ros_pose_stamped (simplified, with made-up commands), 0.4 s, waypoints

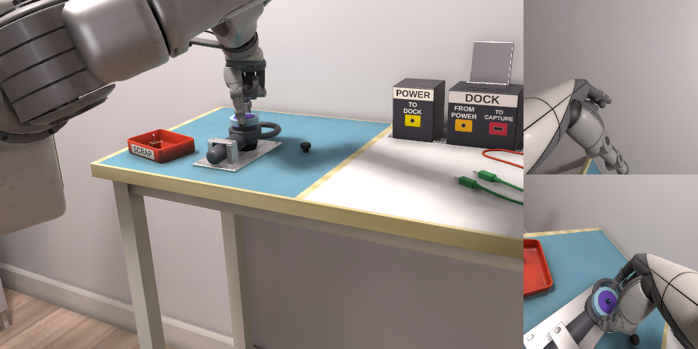R 546 81 872, 0 0 -100, 74 67 0, 33, tips 13 16 134, 16 81 135, 7 48 68, -11 47 60. L 386 531 1107, 84 -54 4, -54 -83 17, 104, tips 9 10 133, 25 -112 135, 6 -113 135, -11 -113 131. Base. Camera -121 -846 1185, 56 75 -36, 78 -62 -7
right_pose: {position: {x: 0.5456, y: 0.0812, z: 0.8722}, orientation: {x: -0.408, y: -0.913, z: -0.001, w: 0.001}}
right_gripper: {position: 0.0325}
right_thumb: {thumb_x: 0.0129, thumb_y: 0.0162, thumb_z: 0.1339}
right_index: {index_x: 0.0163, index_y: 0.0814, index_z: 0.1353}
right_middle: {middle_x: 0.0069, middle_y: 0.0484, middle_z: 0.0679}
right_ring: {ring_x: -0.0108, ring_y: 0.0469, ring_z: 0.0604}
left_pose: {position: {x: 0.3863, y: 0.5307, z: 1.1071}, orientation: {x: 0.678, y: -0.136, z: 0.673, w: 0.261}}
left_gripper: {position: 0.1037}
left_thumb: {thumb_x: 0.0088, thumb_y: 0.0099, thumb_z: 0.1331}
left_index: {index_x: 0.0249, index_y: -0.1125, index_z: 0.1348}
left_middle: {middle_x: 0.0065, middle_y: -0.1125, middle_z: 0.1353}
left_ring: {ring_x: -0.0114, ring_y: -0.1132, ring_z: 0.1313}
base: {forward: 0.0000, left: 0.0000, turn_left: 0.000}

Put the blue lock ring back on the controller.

right_pose: {position: {x: 0.5441, y: 0.0806, z: 0.8668}, orientation: {x: -0.408, y: -0.913, z: -0.001, w: 0.001}}
right_gripper: {position: 0.0174}
right_thumb: {thumb_x: 0.0139, thumb_y: 0.0341, thumb_z: 0.1308}
right_index: {index_x: 0.0181, index_y: 0.0641, index_z: 0.1321}
right_middle: {middle_x: 0.0069, middle_y: 0.0481, middle_z: 0.0680}
left_pose: {position: {x: 0.3861, y: 0.5310, z: 1.1070}, orientation: {x: 0.678, y: -0.136, z: 0.674, w: 0.262}}
base: {forward: 0.0000, left: -0.0001, turn_left: 0.000}
